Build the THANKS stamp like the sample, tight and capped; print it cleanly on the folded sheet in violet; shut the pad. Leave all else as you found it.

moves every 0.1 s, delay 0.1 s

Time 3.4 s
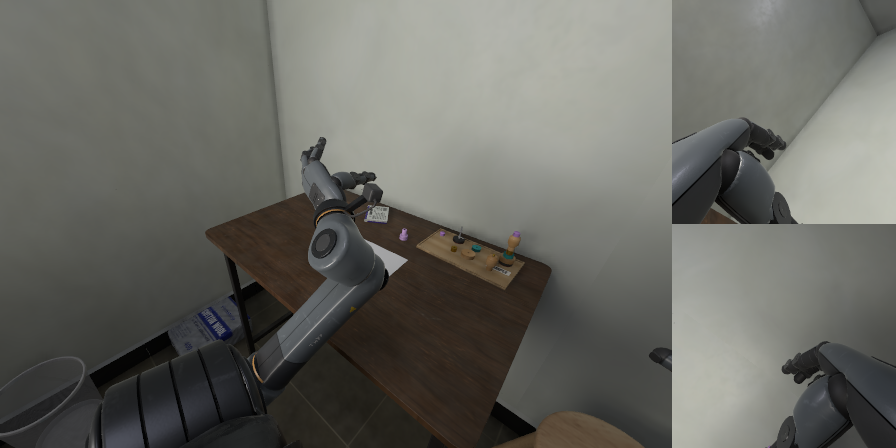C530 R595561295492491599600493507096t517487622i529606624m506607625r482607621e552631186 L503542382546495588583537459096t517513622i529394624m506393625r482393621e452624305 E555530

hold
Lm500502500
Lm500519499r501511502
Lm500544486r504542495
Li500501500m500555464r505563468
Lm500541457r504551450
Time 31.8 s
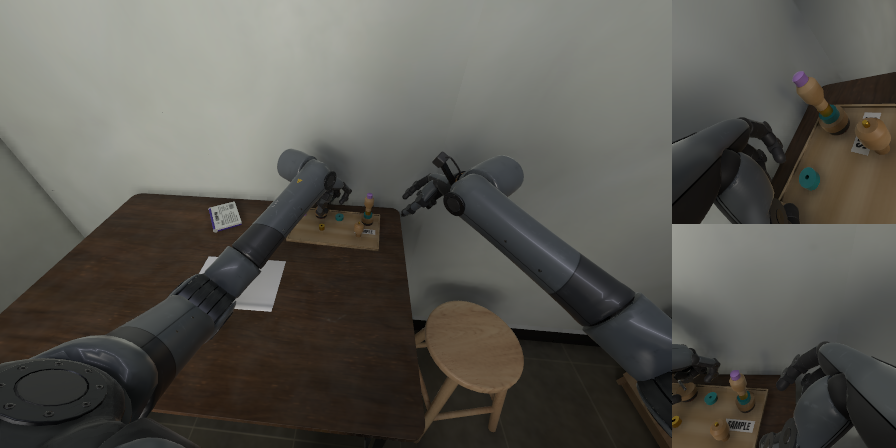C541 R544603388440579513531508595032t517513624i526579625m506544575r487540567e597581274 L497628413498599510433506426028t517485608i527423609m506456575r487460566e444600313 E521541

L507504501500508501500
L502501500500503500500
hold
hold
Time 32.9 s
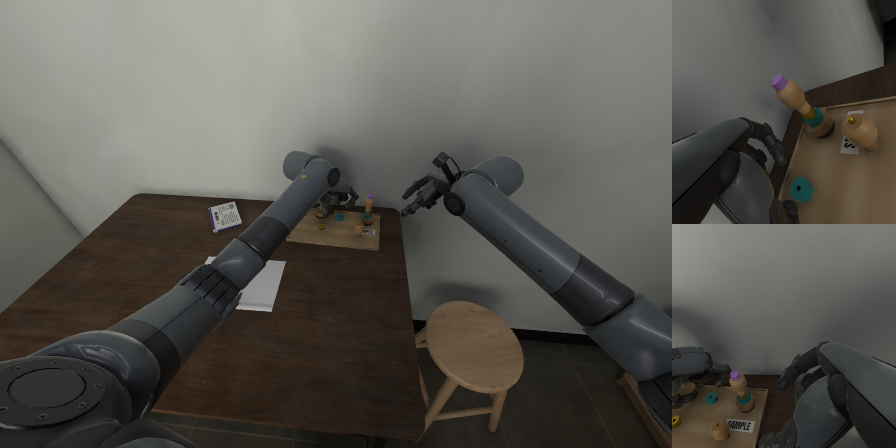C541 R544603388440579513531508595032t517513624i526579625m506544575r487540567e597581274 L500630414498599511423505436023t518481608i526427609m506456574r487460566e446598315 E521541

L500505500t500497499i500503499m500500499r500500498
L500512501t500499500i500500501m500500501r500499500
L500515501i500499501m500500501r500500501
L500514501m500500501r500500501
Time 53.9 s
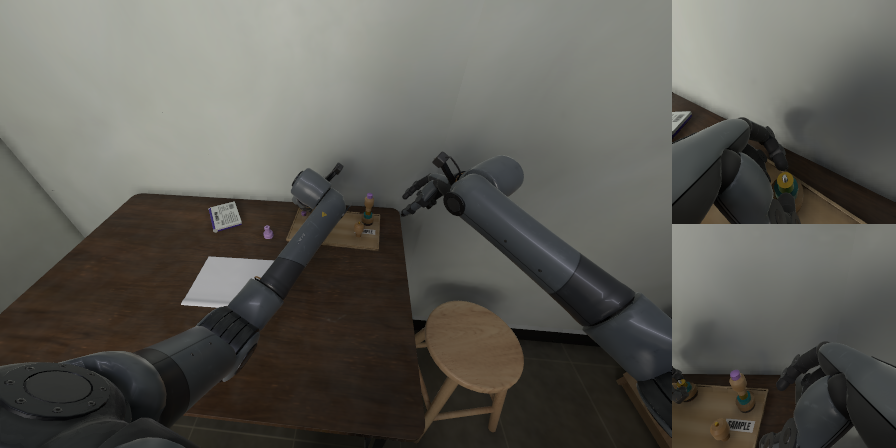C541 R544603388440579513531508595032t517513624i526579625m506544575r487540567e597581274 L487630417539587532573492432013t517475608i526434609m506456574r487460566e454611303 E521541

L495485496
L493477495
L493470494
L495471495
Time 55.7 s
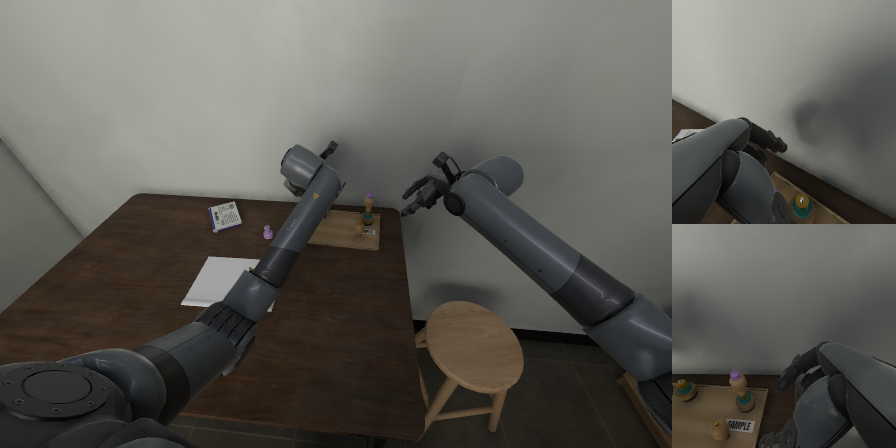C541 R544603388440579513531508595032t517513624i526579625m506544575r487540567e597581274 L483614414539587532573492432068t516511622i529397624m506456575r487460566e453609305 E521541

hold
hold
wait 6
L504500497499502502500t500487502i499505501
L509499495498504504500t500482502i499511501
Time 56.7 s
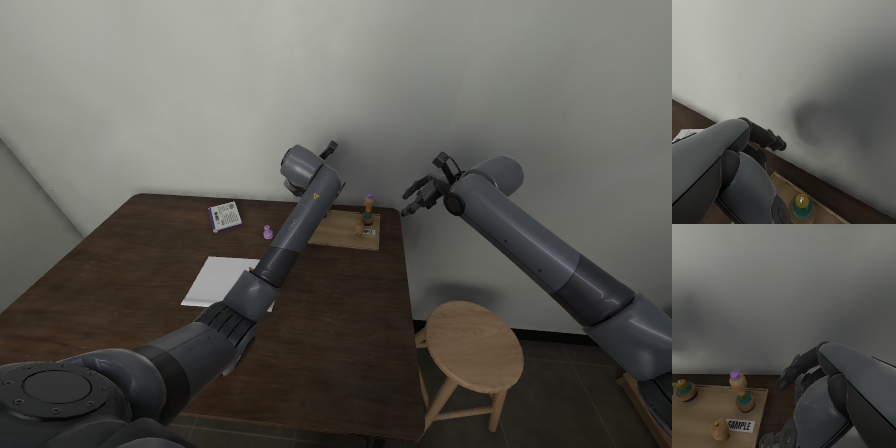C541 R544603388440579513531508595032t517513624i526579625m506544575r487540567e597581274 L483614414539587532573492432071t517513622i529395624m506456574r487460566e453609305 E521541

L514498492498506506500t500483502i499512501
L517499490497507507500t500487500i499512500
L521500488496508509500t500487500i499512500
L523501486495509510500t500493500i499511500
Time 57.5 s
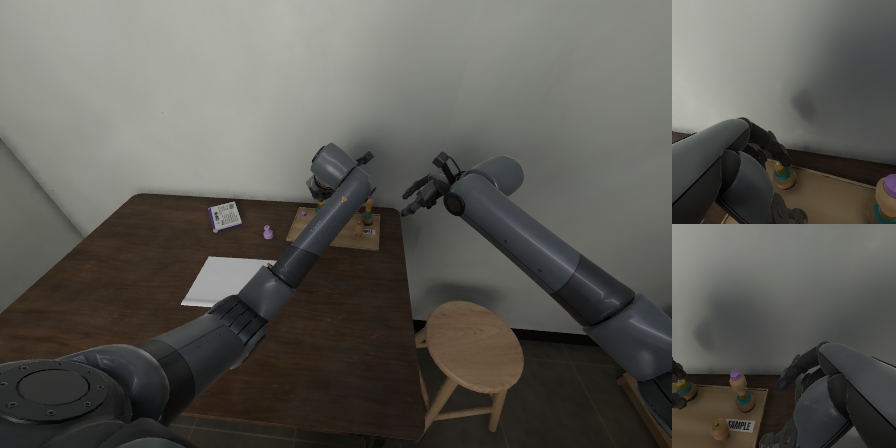C541 R544603388440579513531508595032t517513624i526579625m506544575r487540567e597581274 L498615404522596515557500418029t517485624i526422625m506456575r487460566e458607307 E521541

L523507487495509510500t500501500i500503500
L523508487495509509500t500495499i499507499m500500498r500500498
L521508488495509508500t500499500i500500499m500500501r500500501
L518507489496508507500t500499500i500498500m500500501r500500501
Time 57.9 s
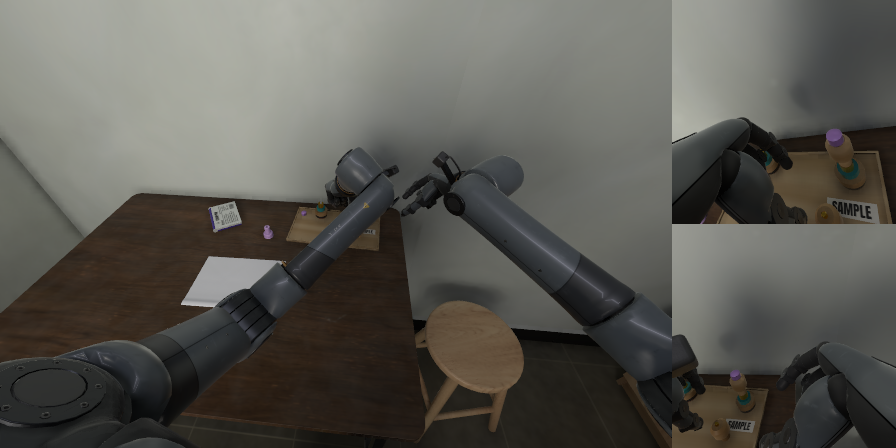C541 R544603388440579513531508595032t517513624i526579625m506544575r487540567e597581274 L508618398509599506545501411026t517484624i526426625m506456574r487460566e462605308 E521541

L513506492497505506500r500500501
L509504495498503504500
L505502497499502502500
hold
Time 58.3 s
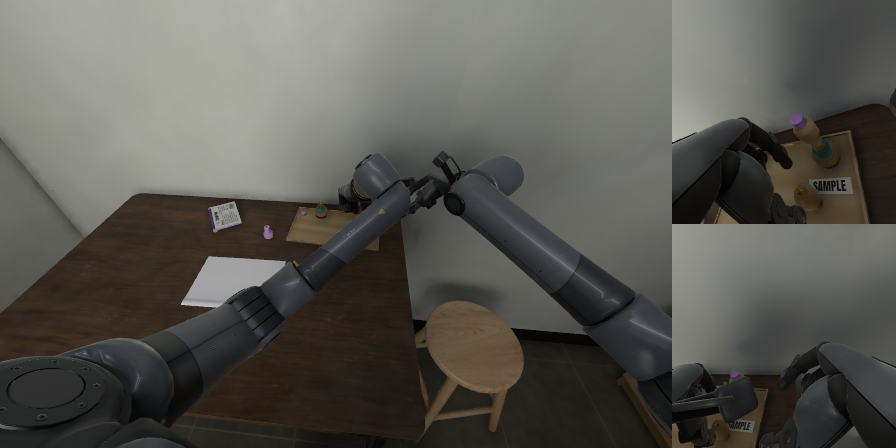C541 R544603388440579513531508595032t517513624i526579625m506544575r487540567e597581274 L513620395501600500538500407026t517483624i526425625m506456575r487460567e465604309 E521541

hold
hold
L500506501
L501512502
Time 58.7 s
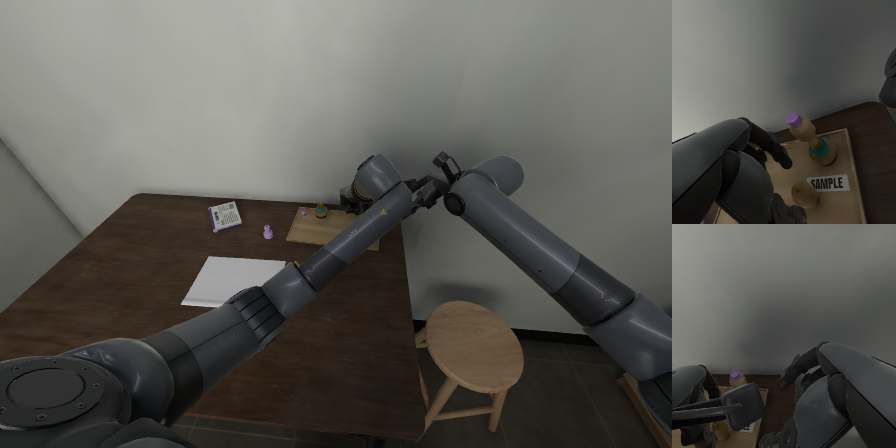C541 R544603388440579513531508595032t517513624i526579625m506544575r487540567e597581274 L514621394500600500537500407026t517483624i526424625m506456575r487460567e465604309 E521541

L501514502e495501500
L500512501e493500501
L500509500
L500507500
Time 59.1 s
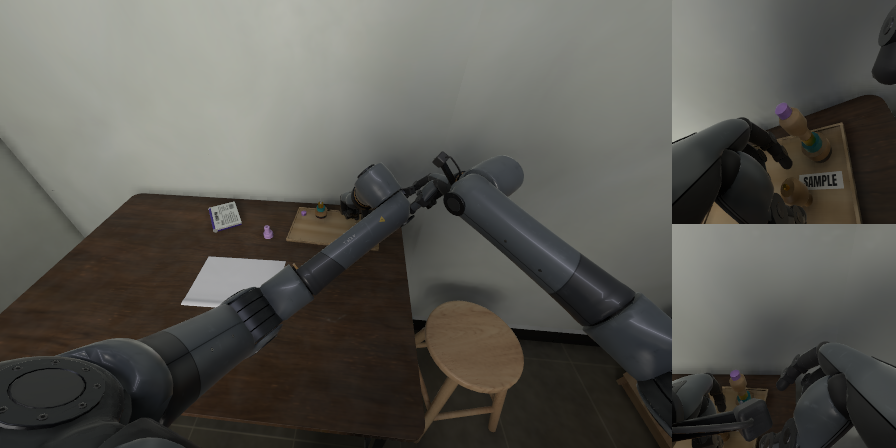C541 R544603388440579513531508595032t517513624i526579625m506544575r487540567e597581274 L514627395500600500537500407026t517483624i526424625m506456575r487460567e464604309 E521541

hold
L500501500
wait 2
Lt500494500i499505500
hold
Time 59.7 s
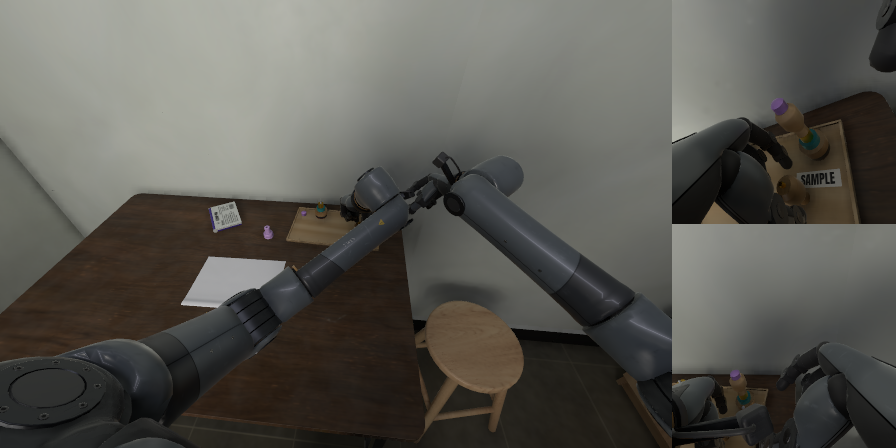C541 R544603388440579513531508595032t517513624i526579625m506544575r487540567e597581274 L514628395500600500537500407026t517483624i526424625m506456575r487460567e463605308 E521541

Li499505500
Lt500496500i499505500
Lt500496500i499505500
Lt500496500i499505500
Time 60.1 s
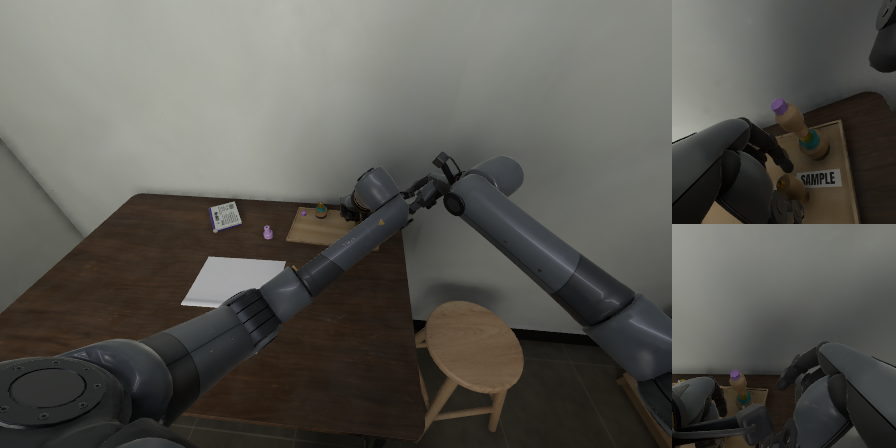C541 R544603388440579513531508595032t517513624i526579625m506544575r487540567e597581274 L514628395500600500537500407017t517477624i526431625m506456575r487460567e463605308 E521541

Lt500496500i499505500
Lt500496500i499505500
Lt501491498i499510497m500500499r500500499
Lt502481494i498519493m500500497r500500497
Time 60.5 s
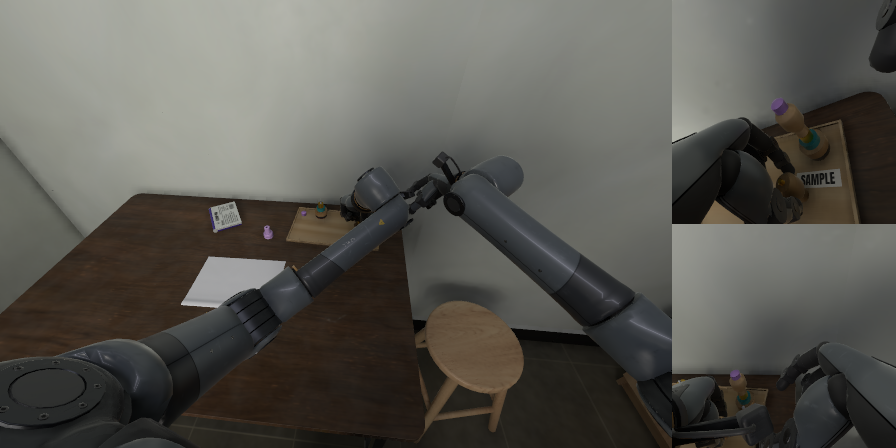C541 R544603388440579513531508595032t517513624i526579625m506544575r487540567e597581274 L514628395500600500537500407012t516474624i525435626m506456575r487460567e463605308 E521541

Lt504472490i498526488
Lm500500497r500500497
Lt506471489i498528487m500500497r500500497
Lm500500497r500500497
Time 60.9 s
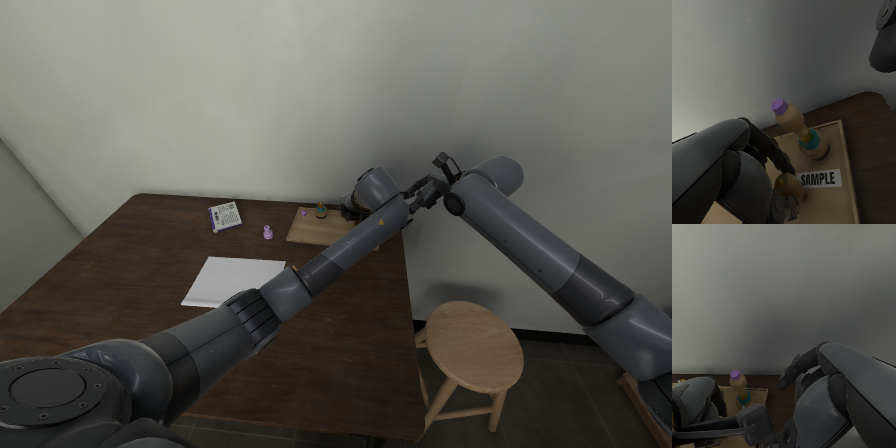C541 R544603388440579513531508595032t517513624i526579625m506544575r487540567e597581274 L514628395500600500537500407008t514471623i525437625m506456572r487460564e463605308 E521541

Lt508471489i498529487m500500497r500500497
Lt508470489i497529486m500500497r500500497
Lm500500497
L500497500t509470489m500500497r500499497
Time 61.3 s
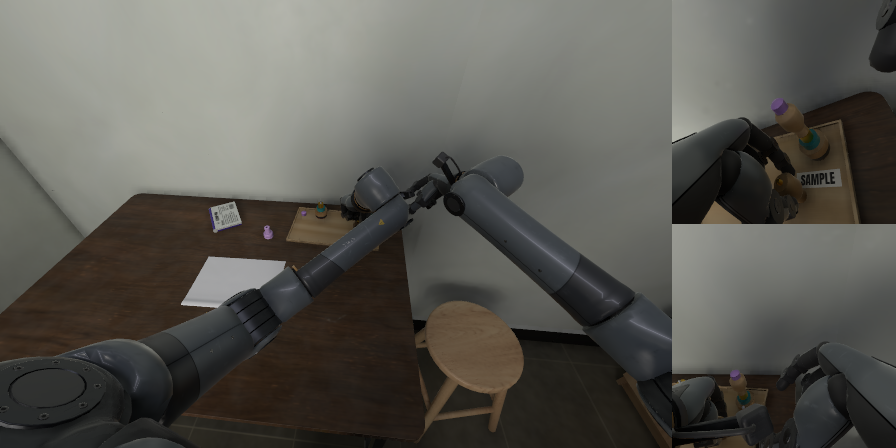C541 R544603388440579513531508595032t517513624i526579625m506544575r487540567e597581274 L514628395500600500537500407008t513471623i525437625m506456568r487459560e463605308 E521541

L500491500m500500497
L498487501
L494486503500498500500i498530485m500499498r500499499
L487486506500493500500
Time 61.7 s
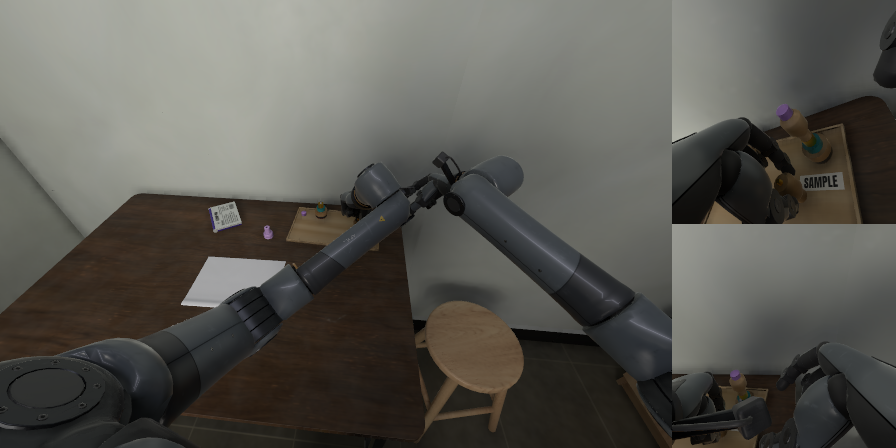C541 R544603388440579513531508595032t517513624i526579625m506544575r487540567e597581274 L514625395500600500537500407008t514471623i525437625m506456564r487459557e463604309 E521541

L480485511500488500500
L475485514500485500500
L472484515500483500500
L470486516500482500500t510470488r500499500
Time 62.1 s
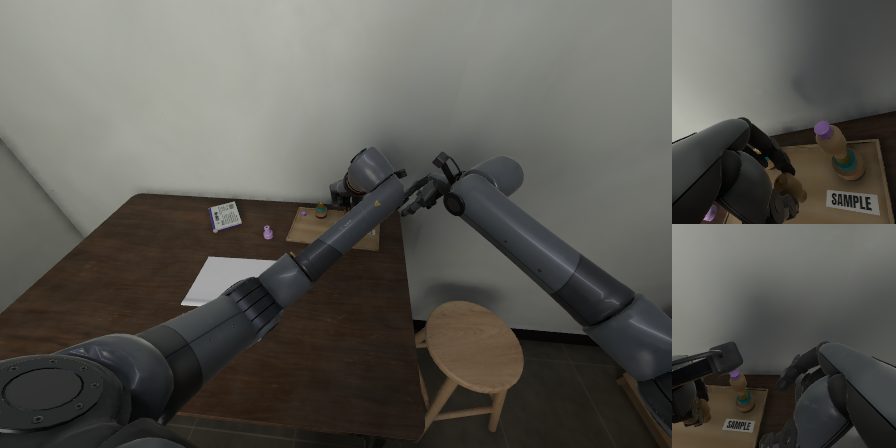C541 R544603388440579513531508595032t517513624i526579625m506544575r487540567e597581274 L506619400500600500551500414009t514471623i525437625m506455563r486458556e464601312 E521541

L468489517500482500500
L469492517500484500500
L471494516500485501500
L476496513500488501500
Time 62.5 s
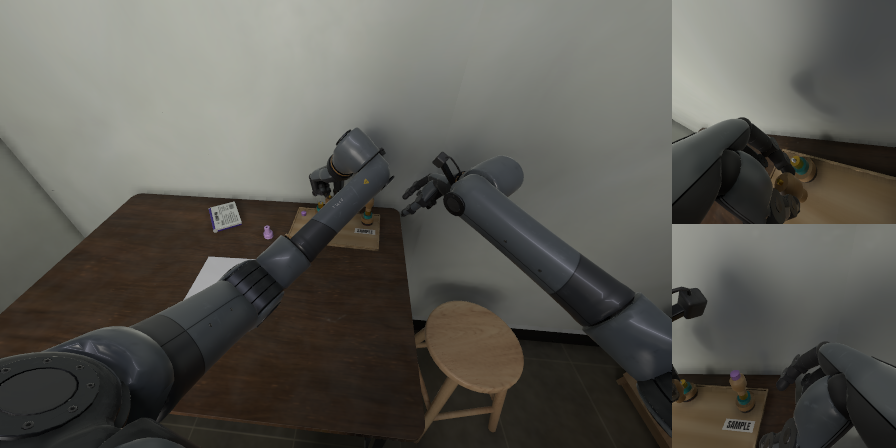C541 R544603388440579513531508595032t517513624i526579625m506544575r487540567e597581274 L493614407501600500571500430009t515471623i525437625m506455563r486457556e464595316 E521541

L482497510500491500500
L489499506500494500500
hold
hold
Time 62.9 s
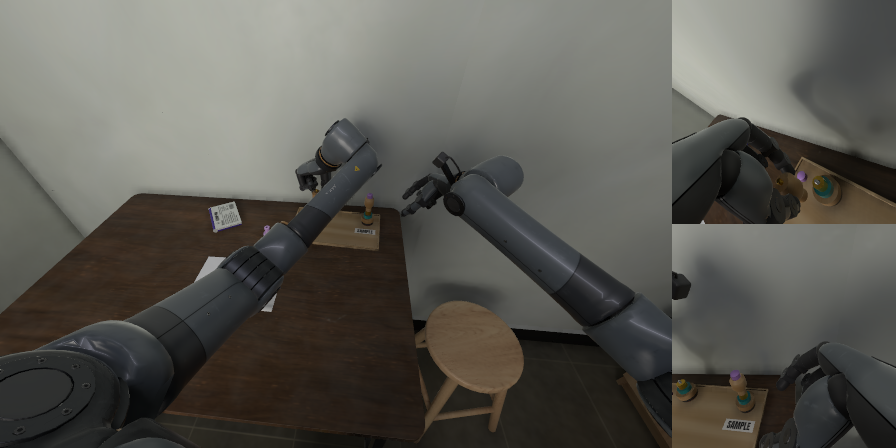C541 R544603388440579513531508595032t517513624i526579625m506544575r487540567e597581274 L485613411500600500581500441009t515471623i525437625m506455563r486457556e464591319 E521541

hold
L501500501
L501500503
L502499504
L503499505
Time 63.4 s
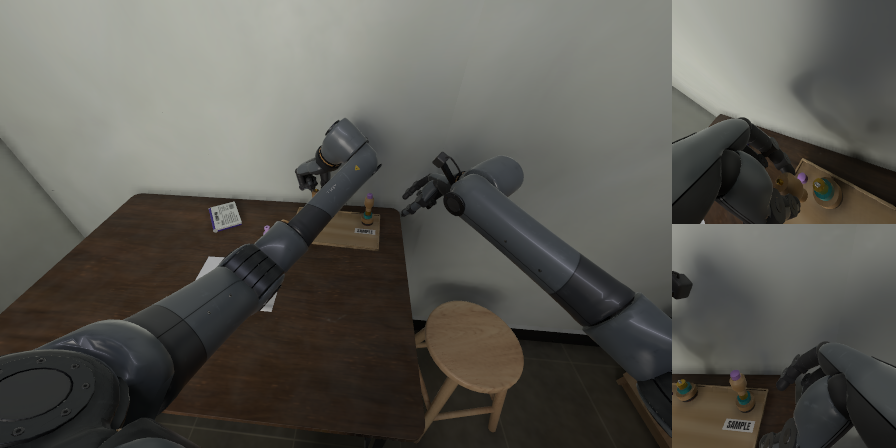C541 R544603388440579513531508595032t517513624i526579625m506544575r487540567e597581274 L485613412500600500581500441009t515471623i525437625m506455563r486457556e465590319 E521541

L503499505
L502500505
L502500505
L503500505
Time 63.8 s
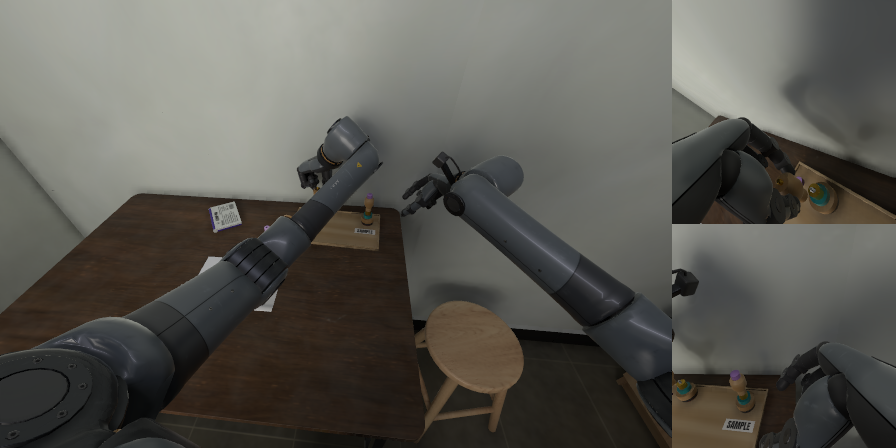C541 R544603388440579513531508595032t517513624i526579625m506544575r487540567e597581274 L486613414500600500581500441009t515471623i525437625m506455563r486457556e466587321 E521541

L503500504
L503499505
L502499504
Lt510469488
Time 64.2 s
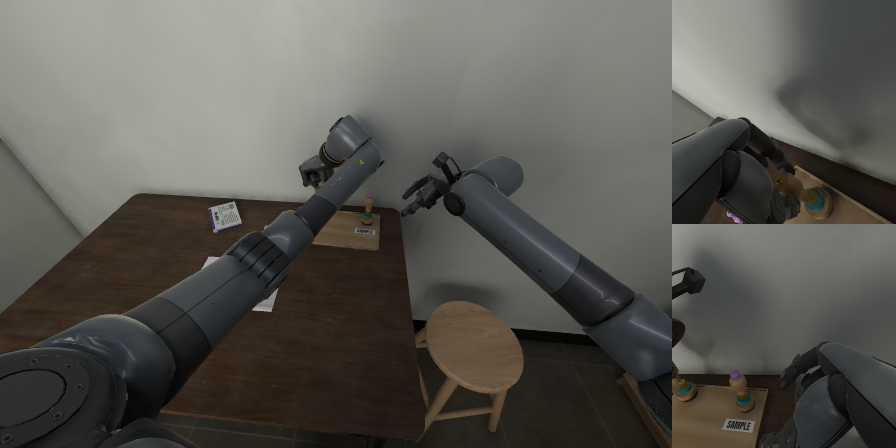C541 R544603388440579513531508595032t517513624i526579625m506544575r487540567e597581274 L487613416500600500581500441009t515471623i525437625m506455563r486457556e468585322 E521541

L500501500
L500503500
L500505500
L500506500
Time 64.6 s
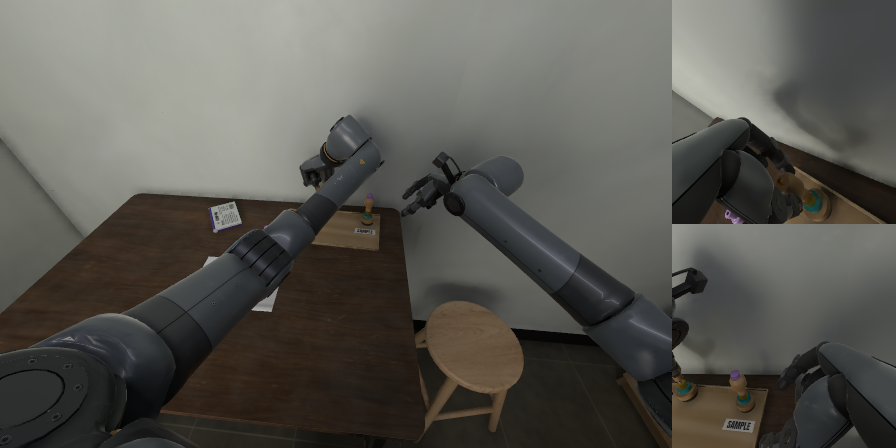C541 R544603388440579513531508595032t517513624i526579625m506544575r487540567e597581274 L487613417500600500581500441010t518472624i525437625m506455563r486457556e469584322 E521541

L500506500
L500500500t506469487
hold
L499500500
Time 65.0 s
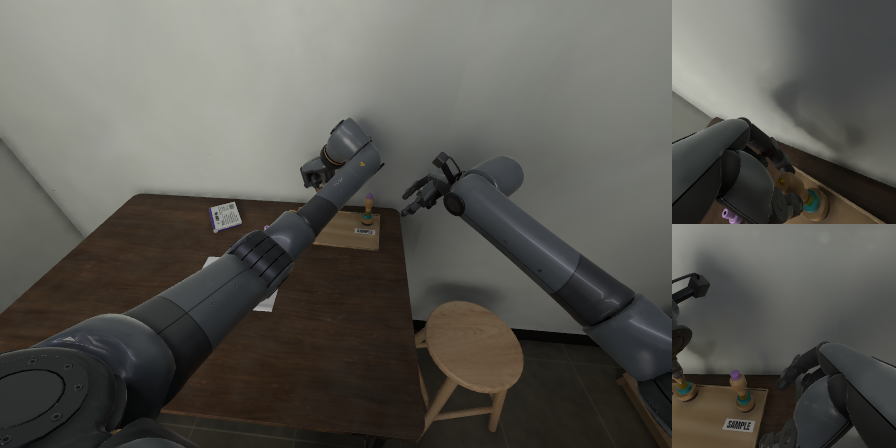C541 R544603388440579513531508595032t517513624i526579625m506544575r487540567e597581274 L487614417500600500581500441010t518472624i525437625m506455563r486457556e469585322 E521541

hold
hold
hold
L500497500t505469488
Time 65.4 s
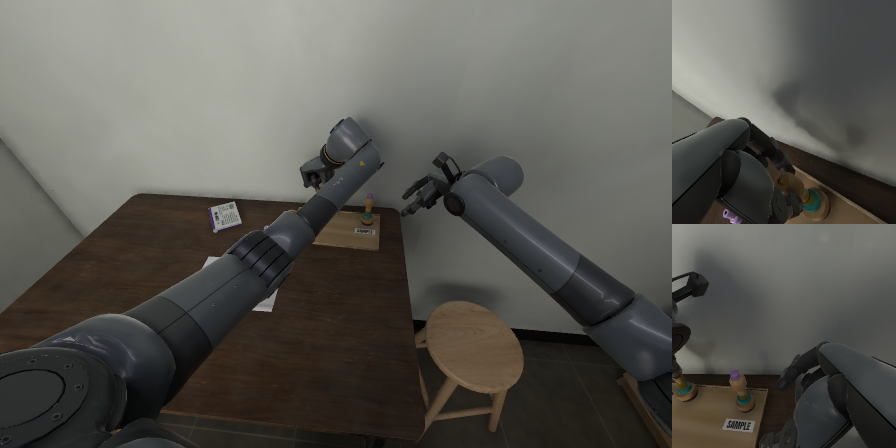C541 R544603388440579513531508595032t517513624i526579625m506544575r487540567e597581274 L487614417500600500581500441010t518472623i525437625m506455563r486457556e469585322 E521541

L500495500
L500495500
hold
hold
